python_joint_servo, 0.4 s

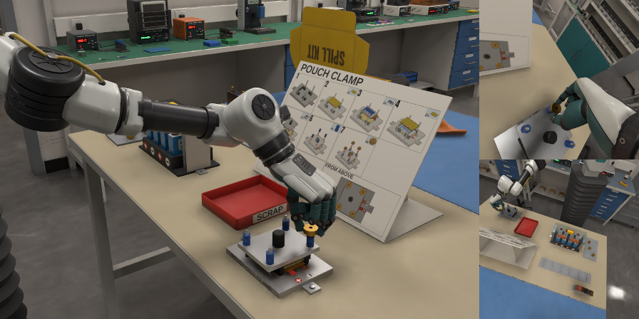R joints -4 64 57 33 -54 70, 275 -804 79, 0 0 -100, 12 -99 0, 11, tips 15 28 125, 15 64 126, 7 44 76, -10 40 68, -20 39 61. Torso joints 415. Base. Camera -400 -1070 514, 79 47 -40, 51 -86 -1
arm.servo_j([-0.063, 1.117, 0.999, 0.580, -0.944, 1.217])
arm.gripper.move(0.011)
arm.move_thumb(0.015, 0.028, 0.125)
arm.move_index(0.015, 0.064, 0.126)
arm.move_middle(0.007, 0.044, 0.076)
arm.move_ring(-0.010, 0.040, 0.068)
arm.move_little(-0.020, 0.039, 0.061)
torso.move(0.415)
base.move(0.000, 0.000, 0.000)

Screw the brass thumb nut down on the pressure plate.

arm.servo_j([-0.061, 1.117, 0.998, 0.580, -0.945, 1.216])
arm.gripper.move(0.016)
arm.move_thumb(0.005, 0.026, 0.125)
arm.move_index(0.026, 0.067, 0.126)
arm.move_middle(0.007, 0.044, 0.075)
arm.move_little(-0.021, 0.039, 0.061)
